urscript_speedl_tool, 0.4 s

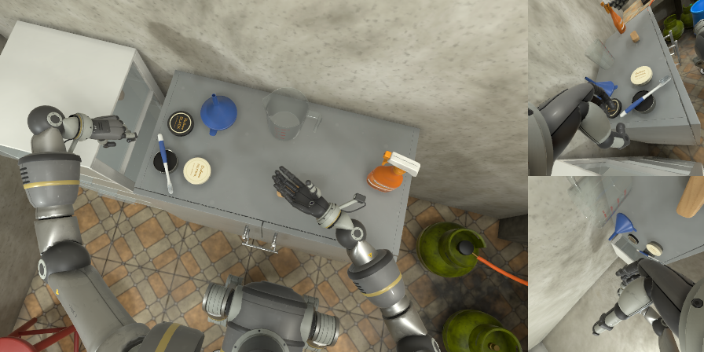R 72 825 195, -53 -74 41, -58 67 46, 81, tips 13 -11 103, 18 87 105, 3 89 105, -11 89 102, -23 85 87. L -374 920 311, 0 100 0, -97 0 -25, 17, tips 14 -19 91, 14 -59 92, 5 -36 62, -8 -34 55, -18 -33 50. Camera 1064, 0 97 23, 100 0 0

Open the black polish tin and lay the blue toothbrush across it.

speedl(in_tool([0.000, 0.000, 0.000, 0.00, 0.00, 0.00]), a=5) # right
rq_move(0) # right
set_thumb([0.000, 0.000, 0.000]) # right
set_index([0.000, 0.000, 0.000]) # right
set_middle([0.000, 0.000, 0.000]) # right
set_ring([0.000, 0.000, 0.000]) # right
set_little([0.000, 0.000, 0.000]) # right
speedl(in_tool([-0.007, 0.037, -0.034, 0.00, 0.00, 0.00]), a=5) # left
rq_move(202) # left
set_thumb([0.000, 0.000, 0.000]) # left
set_index([0.000, 0.000, 0.000]) # left
set_middle([0.000, 0.000, 0.000]) # left
set_ring([0.000, 0.000, 0.000]) # left
set_little([0.000, 0.000, 0.000]) # left
